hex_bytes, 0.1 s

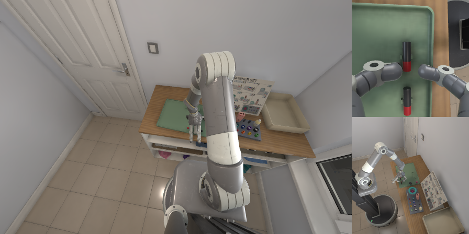R 178 831 445, 28 94 -20, -29 -12 -95, 22, tips 0 -24 158, 30 125 157, 0 21 160, -30 122 159. Base. Camera 1724, 0 83 56, 100 0 0

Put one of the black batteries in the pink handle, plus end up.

7F97FE813800800800DBA800800800800800800800800800800800800800800800
